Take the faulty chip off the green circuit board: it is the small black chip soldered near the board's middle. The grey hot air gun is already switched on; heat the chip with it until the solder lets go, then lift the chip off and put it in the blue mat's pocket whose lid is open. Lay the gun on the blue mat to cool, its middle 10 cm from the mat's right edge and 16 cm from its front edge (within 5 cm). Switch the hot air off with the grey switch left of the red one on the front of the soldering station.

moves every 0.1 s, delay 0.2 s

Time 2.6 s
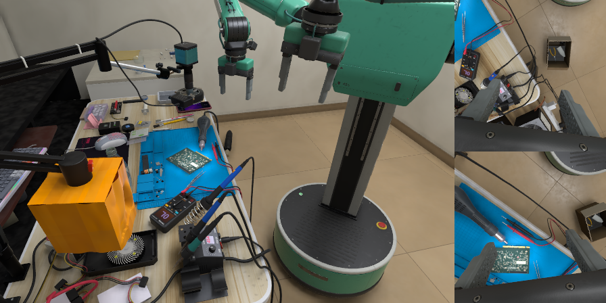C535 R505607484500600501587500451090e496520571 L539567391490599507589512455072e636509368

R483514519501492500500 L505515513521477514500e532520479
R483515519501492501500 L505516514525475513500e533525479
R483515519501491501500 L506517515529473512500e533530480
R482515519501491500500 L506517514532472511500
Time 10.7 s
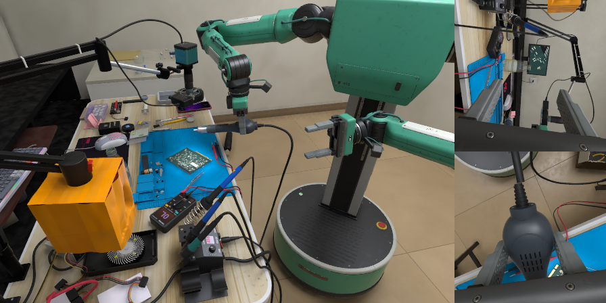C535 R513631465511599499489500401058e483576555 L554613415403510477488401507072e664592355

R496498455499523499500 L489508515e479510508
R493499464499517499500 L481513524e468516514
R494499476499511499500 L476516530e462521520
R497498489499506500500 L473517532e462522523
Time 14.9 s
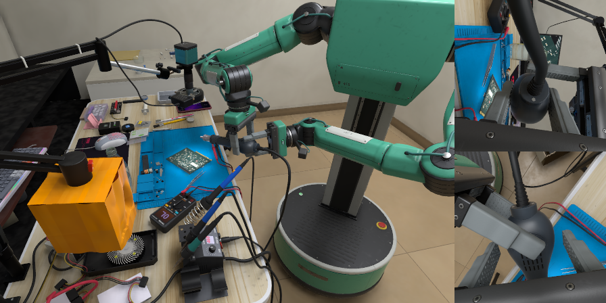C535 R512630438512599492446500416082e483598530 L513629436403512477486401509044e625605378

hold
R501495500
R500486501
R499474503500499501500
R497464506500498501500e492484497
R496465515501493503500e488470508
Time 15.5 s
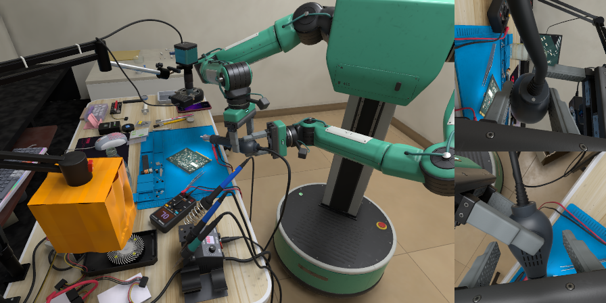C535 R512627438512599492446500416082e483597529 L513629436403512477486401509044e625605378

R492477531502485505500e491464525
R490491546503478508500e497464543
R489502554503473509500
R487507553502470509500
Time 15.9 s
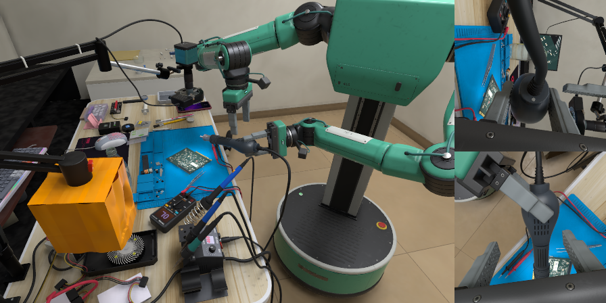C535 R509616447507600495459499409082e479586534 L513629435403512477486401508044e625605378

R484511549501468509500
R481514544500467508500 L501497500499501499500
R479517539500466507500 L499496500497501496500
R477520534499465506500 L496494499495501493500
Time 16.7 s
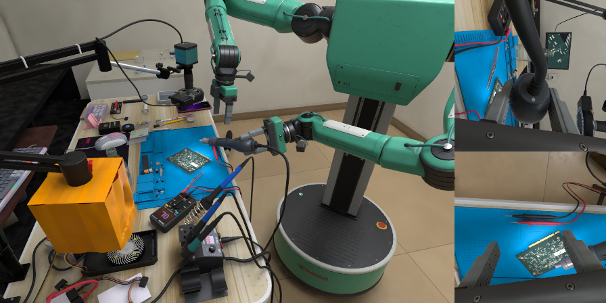C535 R492628482489599492550499414082e490541571 L511627435405521478475405517044e622599377

R475515507493465505500 L494492499493502489500e484472499
R474514503492466505500 L494492499492502489500e483470500
R475513499491467505500 L495493499492501490500e485473501
R476511497490467504500 L495494500493501491500
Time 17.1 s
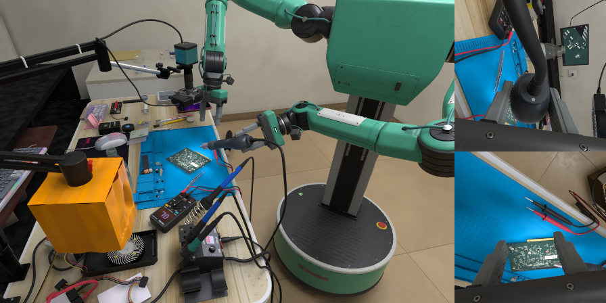C535 R481636487490597478586497449060e495528574 L508625435408534478461412528044e616589376

R478509495491468503500 L494497502495501493500
R480508494491469503500 L493501503497501496500
R482507490491469501500 L492505506498501498500
R484505487490468500500 L492507507
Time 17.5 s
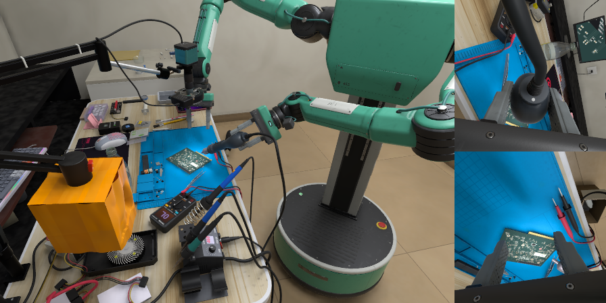C535 R471641485501593463600497494060e495529573 L505624435413542476451420536044e610579377

R486503482489466498500 L495504506
R489502480489466497500 L499501502
R491501479490467496500
R492500481491470496500
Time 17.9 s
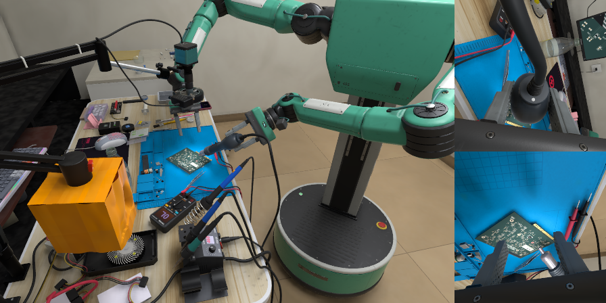C535 R464644479522586455592497539060e491542573 L502626437413543475450421537044e607580380

R494499486493477497500 L501498500
R497499492495485499500
R500499497498493500500
hold
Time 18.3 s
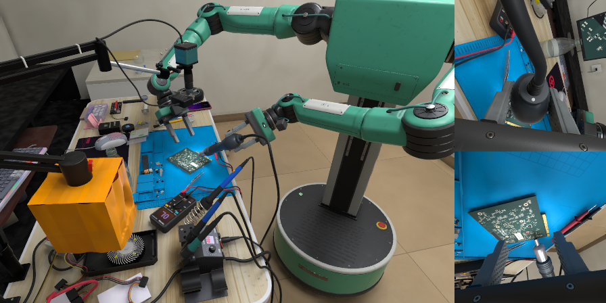C535 R460644472544579457570499571060e485558565 L502627437413543476450421537044e607580380

R501498500500500500500
hold
hold
hold
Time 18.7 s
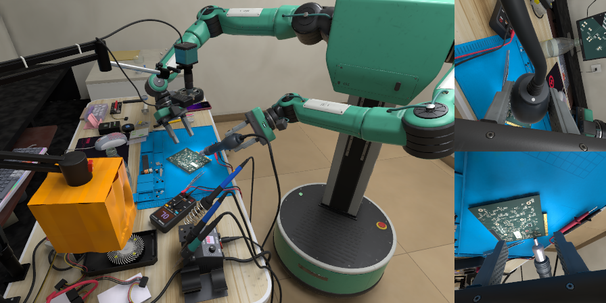C535 R460644472546579458568500574060e485560563 L502626437413543476450421537044e607580380

hold
hold
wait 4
Re501508500 Le499500501
R501499500
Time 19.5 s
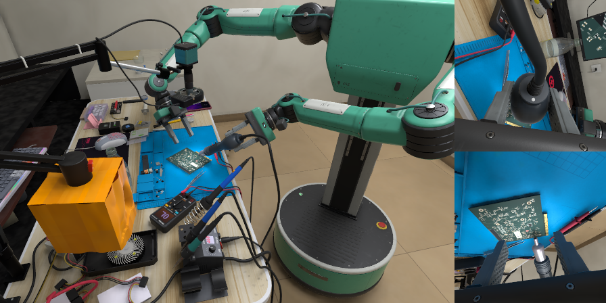C535 R460644472546579458568500574060e485560563 L502626437413543476450421537044e607580380

Re502512501
hold
Re501512500
Re502514501
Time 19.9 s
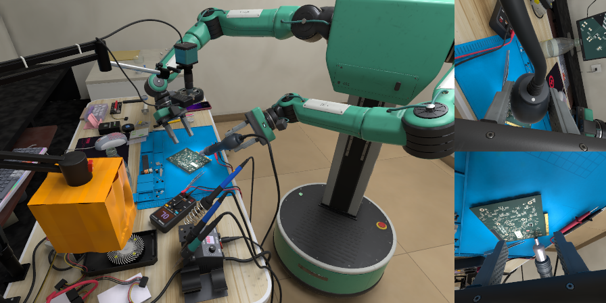C535 R460644472546579458568500574060e485562564 L502626437413543476450421537044e607580380

R502499500e504517503
Re505520503
Re506524503
Re508528504
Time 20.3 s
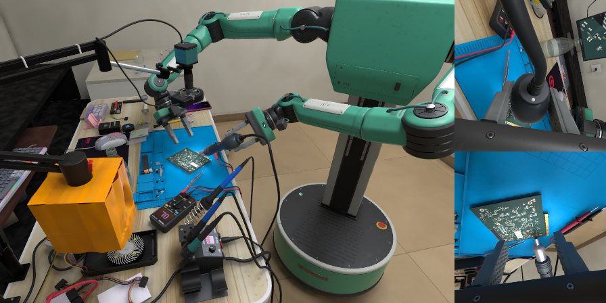C535 R460644471546579458568500573060e486566565 L502626437413543476450421537044e607580380

Re509534502
R502498500e511539501
Re513542499
Re514543496
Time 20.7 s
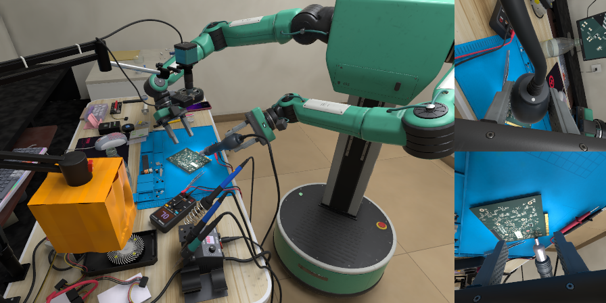C535 R460644472545579458568500573060e489575567 L502626437413543476450421537044e607580380

Re514543492
Re514542489
R502499500500499500500e514541486
Re510529488
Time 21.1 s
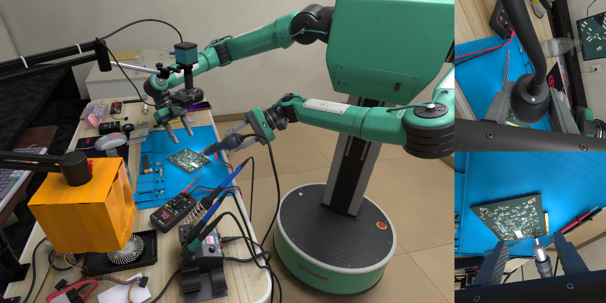C535 R460644472545579458568500573060e495592566 L502626437413543476450421537044e607580380

hold
hold
hold
R507504495500500501468 L500498501
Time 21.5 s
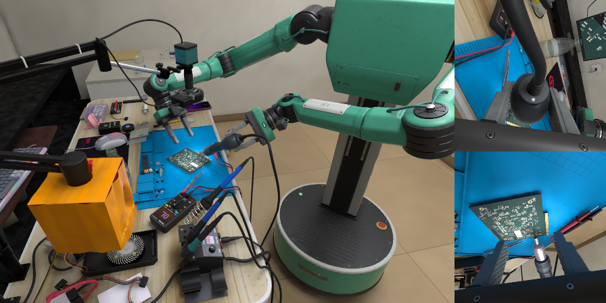C535 R460644472546579458568500574060e499604562 L502626437413543476450421537044e607580380

R512511490 L499499501
R517517486500500500500 L498499501
R519520484 L499499501
R517517487
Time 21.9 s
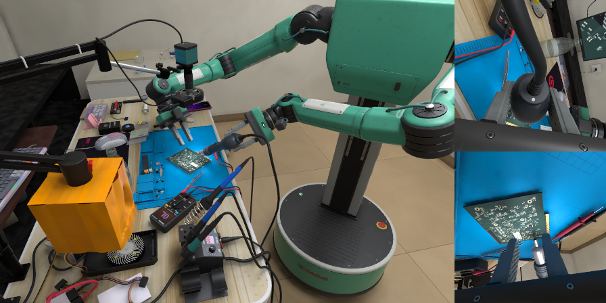C535 R463647469545579459568500574028e500605562 L501627437413543475450421537044e607580381

R513512490 L501498501
R509508494
R507506495
R504503497
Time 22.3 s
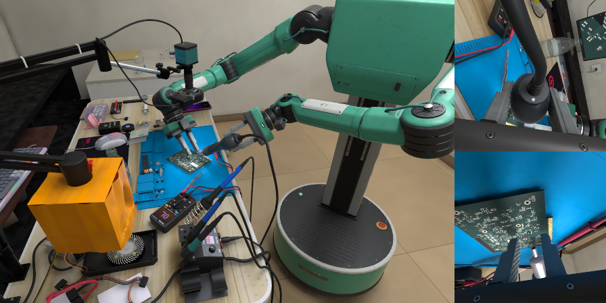C535 R469654464546579459567500574028e502610560 L500627437413543476450421537044e607580381

hold
hold
hold
hold
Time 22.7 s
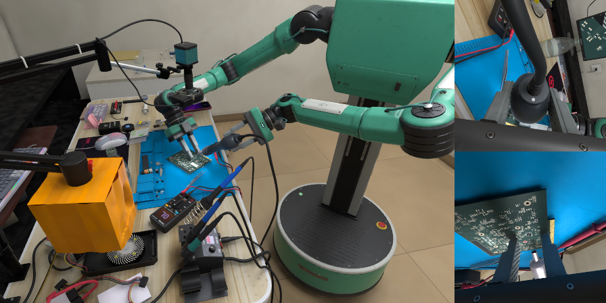C535 R470656463546579459568500574028e502611559 L500627437413543476450421537044e607580381

R502500500
R502501500
R502501500
hold
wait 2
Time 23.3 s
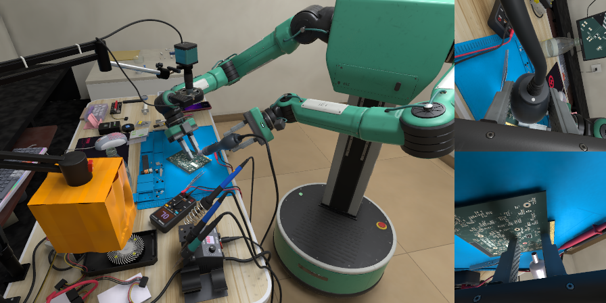C535 R470657463546579459568500574027e503611559 L500627437413543476450421537044e607580381

R502499500
hold
hold
hold
hold
hold
hold
hold
hold
hold
hold
hold
hold
hold
hold
hold
hold
hold
hold
hold
hold
hold
hold
hold
R501499500
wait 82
